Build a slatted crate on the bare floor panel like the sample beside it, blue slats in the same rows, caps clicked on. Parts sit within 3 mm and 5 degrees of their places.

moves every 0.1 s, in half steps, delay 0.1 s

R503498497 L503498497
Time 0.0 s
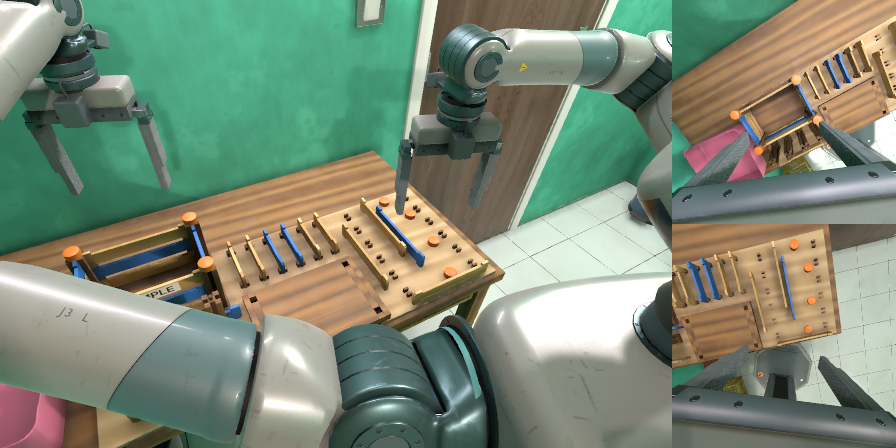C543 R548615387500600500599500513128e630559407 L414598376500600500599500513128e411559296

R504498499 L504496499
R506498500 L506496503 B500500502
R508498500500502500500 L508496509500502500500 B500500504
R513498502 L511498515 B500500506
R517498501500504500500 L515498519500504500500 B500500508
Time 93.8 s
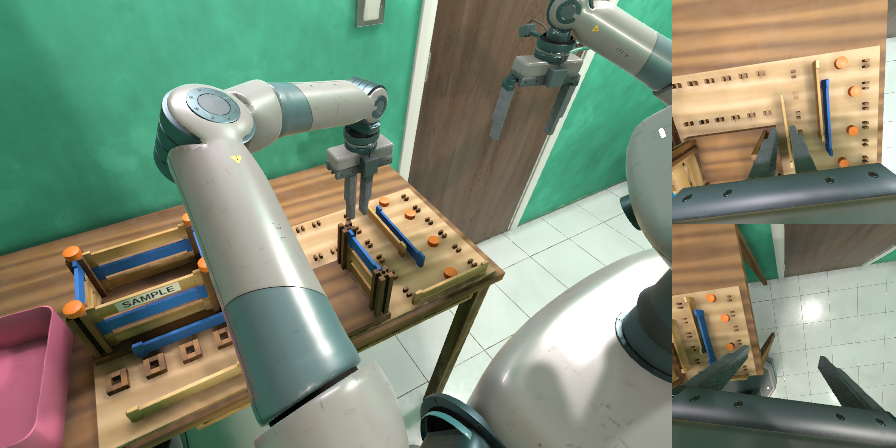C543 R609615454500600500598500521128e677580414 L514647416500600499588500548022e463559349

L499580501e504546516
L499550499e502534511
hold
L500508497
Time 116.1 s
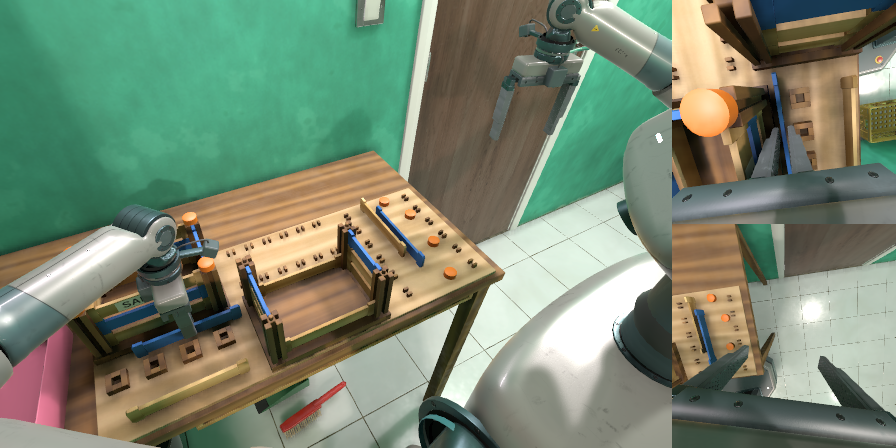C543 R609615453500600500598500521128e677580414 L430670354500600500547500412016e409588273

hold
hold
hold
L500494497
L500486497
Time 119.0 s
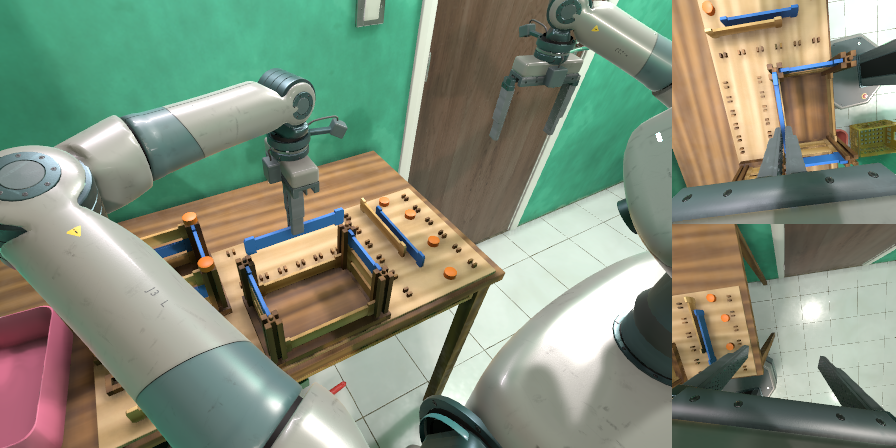C543 R609615454500600500598500521128e677580414 L483631387500600500547500412006e431562320

hold
hold
L499502499
L499506499
L499514499
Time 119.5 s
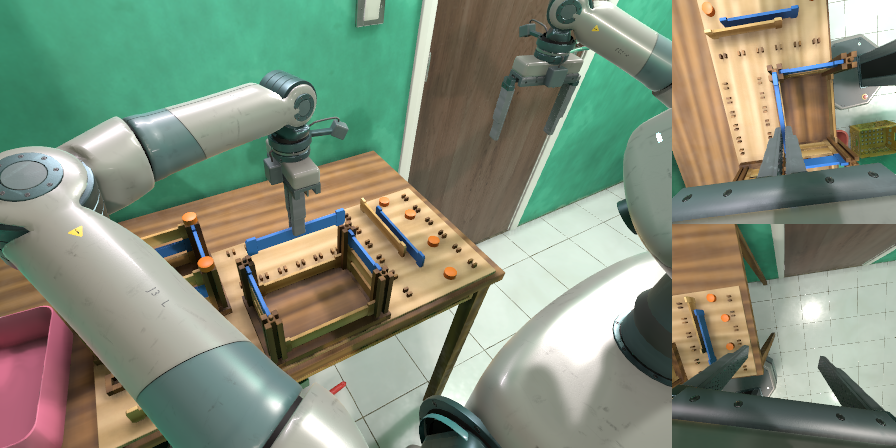C543 R609615454500600500598500521128e677580414 L483632387500600500547500412006e431563320

L499520499
L500524497
L499526496
L499532496
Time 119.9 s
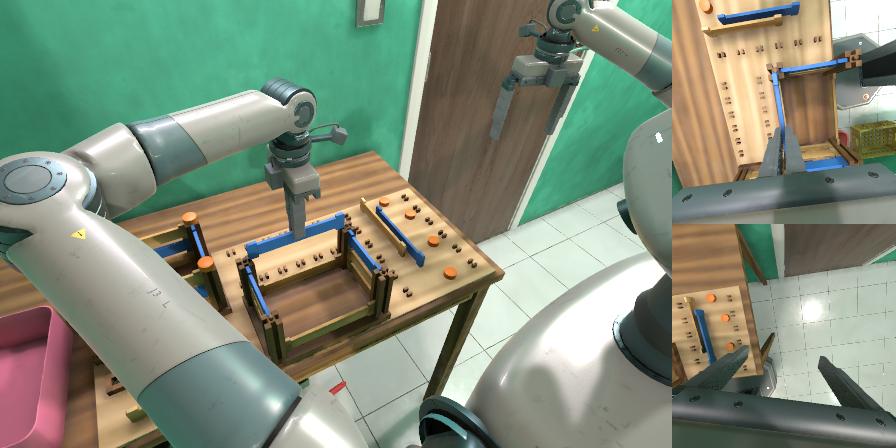C543 R609615454500600500598500521128e677580414 L483635388500600500547500412006e431564321

L499544496
L500572497e495538510
L500594497e495550513
L500594497e497552514
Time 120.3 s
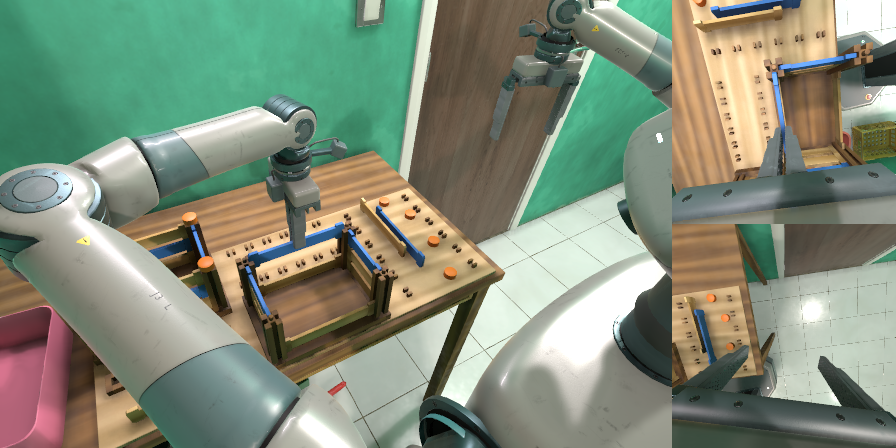C543 R609615454500600500598500521128e677580414 L483643387500600500547500412006e430568321

L500576497e495542507
L500548497
hold
hold
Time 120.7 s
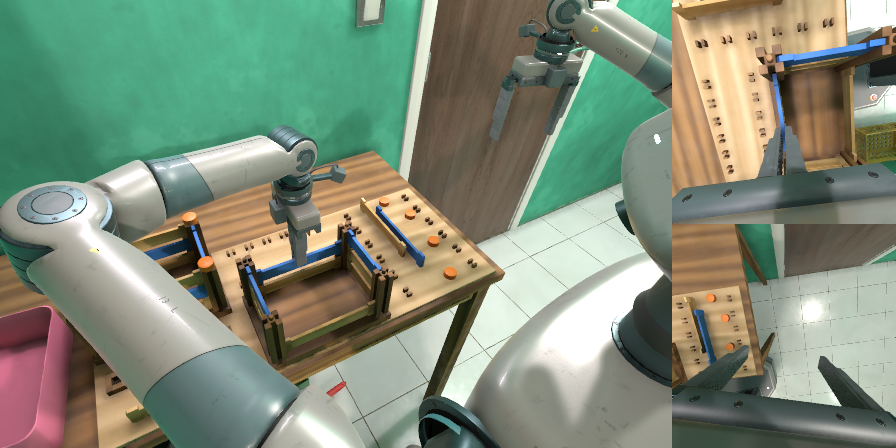C543 R609615454500600500598500521128e677581414 L483655387500600500547500412006e429575323

hold
hold
L500500497500500500516
hold
hold
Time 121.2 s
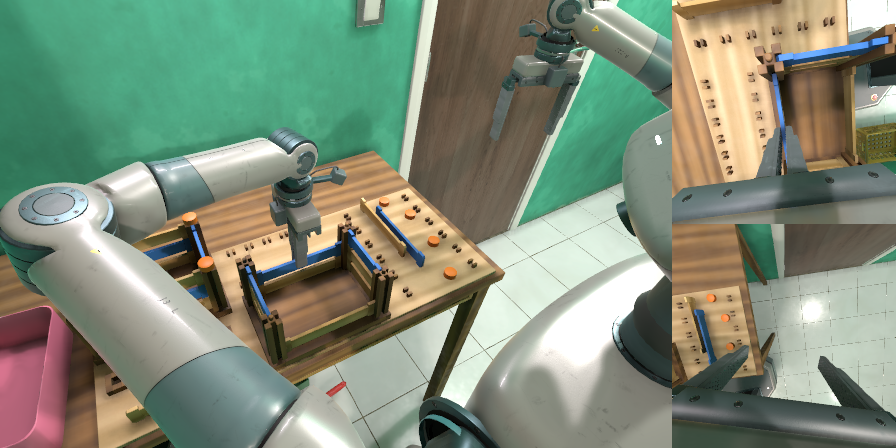C543 R609615454500600500598500521128e677581414 L483655387500600500547500412022e429575323

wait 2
L499494499
L499486499
L506468500501496499500
L514450503501490499500
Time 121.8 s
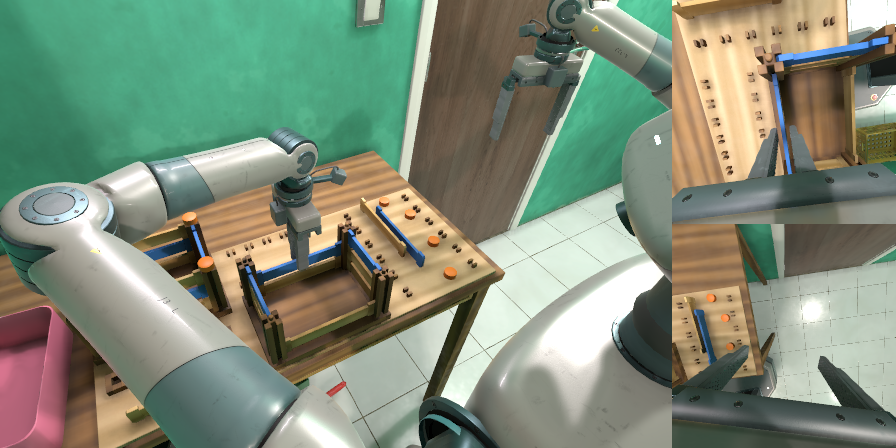C543 R609615454500600500598500521128e677581414 L483655387500600500547500412022e429575323

L531436507500478500500
L548430513500468500500
L563432518500458500500
L571438521500452500500
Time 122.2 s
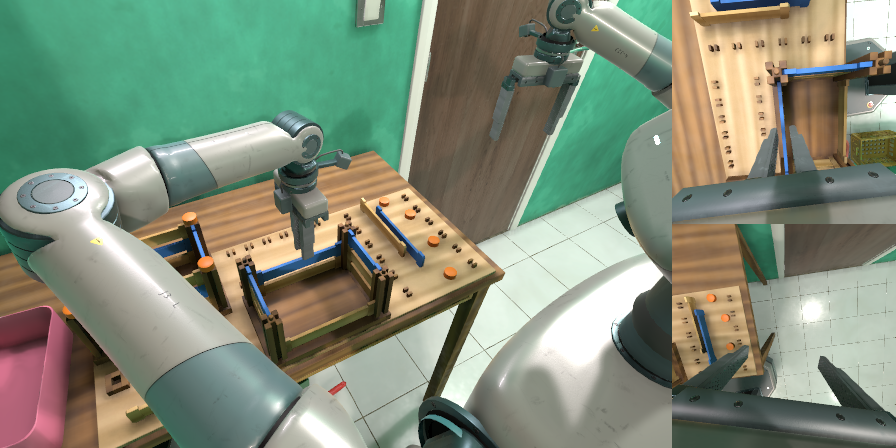C543 R609615453500600500598500521128e677581414 L487647389500600500555500416022e432570324

L576444523500448500500e555452547
L578452523500446500500
L580464524500446500500
L580478524500446500500
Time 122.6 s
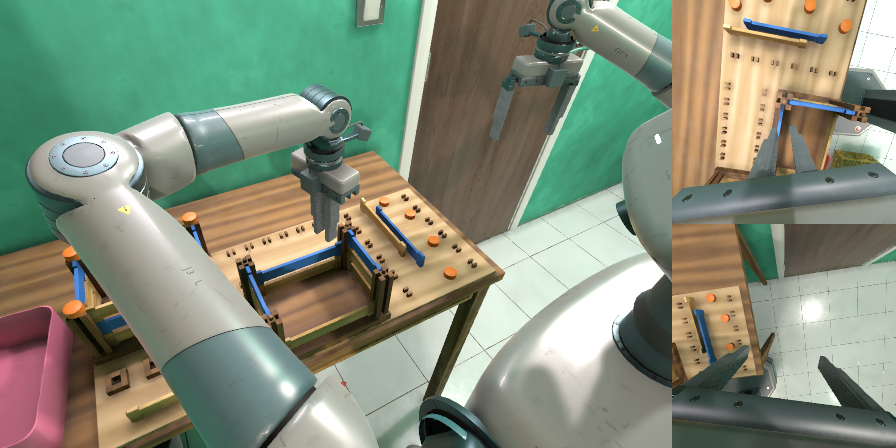C543 R609615454500600500598500521128e677580414 L498638392500600500575500434022e440563331

L580488524500446500500
L580496524500446500500
L580500524501446499500
L580508524501446499500e565486546
